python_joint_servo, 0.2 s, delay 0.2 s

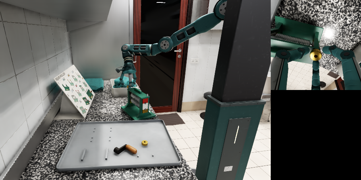R joints -61 52 36 35 -108 62, 278 477 1009, 0 0 -100, 100 6 0, 37, tips 0 -27 152, 24 14 152, -23 13 153. Torso joints 832. Base. Camera -788 594 1358, 93 -14 -33, -15 -99 1
arm.servo_j([-1.060, 0.909, 0.625, 0.609, -1.894, 1.091])
arm.gripper.move(0.037)
arm.move_thumb(0.000, -0.027, 0.152)
arm.move_index(0.024, 0.014, 0.152)
arm.move_middle(-0.023, 0.013, 0.153)
torso.move(0.832)
base.move(0.000, 0.000, 0.000)

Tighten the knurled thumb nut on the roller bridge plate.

arm.servo_j([-1.046, 0.826, 0.795, 0.670, -1.856, 1.299])
arm.gripper.move(0.023)
arm.move_thumb(0.000, -0.021, 0.151)
arm.move_index(0.016, 0.009, 0.151)
arm.move_middle(-0.016, 0.009, 0.150)
